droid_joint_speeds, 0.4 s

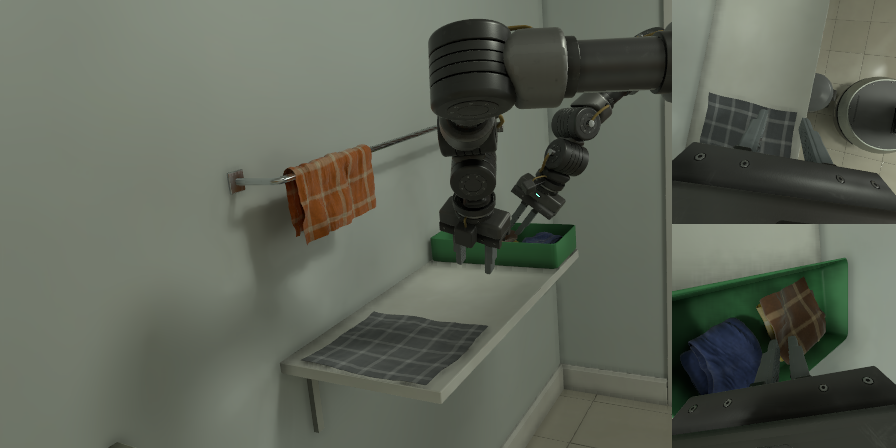R joints 90 41 -122 97 -33 -33 47, 646 -309 893, 61 0 -79, 79 1 61, 14. L joints 98 36 -118 109 -38 -6 66, 550 145 956, 24 -42 -88, -97 0 -26, 44. Torso joints 784. Base. Camera 41 1253 1339, 57 -79 -23, -82 -56 -12

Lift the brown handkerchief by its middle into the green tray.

[0.21, 0.04, 0.05, 0.06, -0.33, 0.25, 0.15, 0.88, 0.00, 0.00, 0.00, 0.00, 0.00, 0.00, 0.00, 0.60, 0.002, 0.000, 0.000, 0.000]
